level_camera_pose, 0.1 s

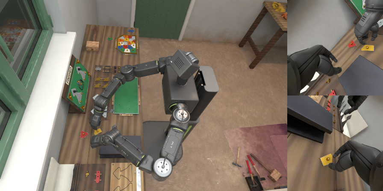R -175 1200 559, 1 100 2, -40 2 -92, 10, tips 12 23 105, 13 55 105, 5 36 62, -8 34 55, -18 33 50. L -148 1111 409, 0 100 0, 99 0 -14, 10, tips 13 -24 105, 13 -56 105, 5 -36 62, -8 -34 56, -18 -33 50. Base. Camera 1251, 9 81 57, 99 -11 0
R456800390501600502460502408010t500500500i500500500m500500500r500500500l500500500 L463778352500600500599500486010t500500500i500500500m500500500r500500500l500500500 B500500500

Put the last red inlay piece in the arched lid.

R455807386500600501464501407010r500499499l500500499 L463778353500600500599500486010
